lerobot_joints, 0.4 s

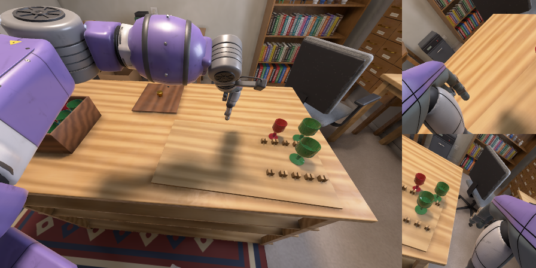R joints 90 112 -33 137 -81 71 -145, 345 -340 290, 0 0 -100, 100 0 0, 96, tips 15 -12 123, 21 106 124, 4 106 125, -13 107 122. L joints 126 34 -101 103 59 -69 75, 581 66 142, -1 0 -100, -100 5 1, 40, tips 15 -9 124, 15 -84 125, 7 -44 74, -10 -41 66. Torso joints 400. Base. Head 20 48. Camera 171 27 458, 63 23 -74, 34 -94 0
{"right_j1.pos": 89.6, "right_j2.pos": 112.1, "right_j3.pos": -32.8, "right_j4.pos": 137.1, "right_j5.pos": -80.9, "right_j6.pos": 70.6, "right_j7.pos": -145.1, "right_grip.pos": 100, "right_thumb_x.pos": 15.0, "right_thumb_y.pos": -12.0, "right_thumb_z.pos": 123.1, "right_index_x.pos": 21.1, "right_index_y.pos": 105.6, "right_index_z.pos": 124.2, "right_middle_x.pos": 4.0, "right_middle_y.pos": 106.3, "right_middle_z.pos": 125.3, "right_ring_x.pos": -12.5, "right_ring_y.pos": 106.7, "right_ring_z.pos": 121.6, "left_j1.pos": 126.4, "left_j2.pos": 33.5, "left_j3.pos": -100.9, "left_j4.pos": 102.7, "left_j5.pos": 59.4, "left_j6.pos": -69.3, "left_j7.pos": 74.7, "left_grip.pos": 42, "left_thumb_x.pos": 14.7, "left_thumb_y.pos": -8.6, "left_thumb_z.pos": 124.3, "left_index_x.pos": 15.1, "left_index_y.pos": -84.4, "left_index_z.pos": 125.2, "left_middle_x.pos": 6.5, "left_middle_y.pos": -43.7, "left_middle_z.pos": 74.0, "left_ring_x.pos": -9.8, "left_ring_y.pos": -40.6, "left_ring_z.pos": 65.6, "t1.pos": 400.3, "forward.pos": 0.0, "left.pos": 0.0, "turn_left.pos": 0.0, "pan.pos": 19.9, "tilt.pos": 47.9}

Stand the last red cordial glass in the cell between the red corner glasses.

{"right_j1.pos": 89.6, "right_j2.pos": 112.2, "right_j3.pos": -32.9, "right_j4.pos": 137.1, "right_j5.pos": -80.9, "right_j6.pos": 70.5, "right_j7.pos": -145.2, "right_grip.pos": 100, "right_thumb_x.pos": 14.9, "right_thumb_y.pos": -12.0, "right_thumb_z.pos": 123.1, "right_index_x.pos": 21.1, "right_index_y.pos": 105.6, "right_index_z.pos": 124.2, "right_middle_x.pos": 3.9, "right_middle_y.pos": 106.3, "right_middle_z.pos": 125.3, "right_ring_x.pos": -12.6, "right_ring_y.pos": 106.7, "right_ring_z.pos": 121.6, "left_j1.pos": 123.9, "left_j2.pos": 12.7, "left_j3.pos": -98.9, "left_j4.pos": 79.9, "left_j5.pos": 63.9, "left_j6.pos": -62.8, "left_j7.pos": 62.5, "left_grip.pos": 43, "left_thumb_x.pos": 14.7, "left_thumb_y.pos": -8.7, "left_thumb_z.pos": 124.3, "left_index_x.pos": 15.1, "left_index_y.pos": -84.6, "left_index_z.pos": 125.2, "left_middle_x.pos": 6.5, "left_middle_y.pos": -43.5, "left_middle_z.pos": 73.8, "left_ring_x.pos": -9.8, "left_ring_y.pos": -40.6, "left_ring_z.pos": 65.7, "t1.pos": 400.5, "forward.pos": -0.1, "left.pos": 0.1, "turn_left.pos": 0.0, "pan.pos": 19.9, "tilt.pos": 47.9}
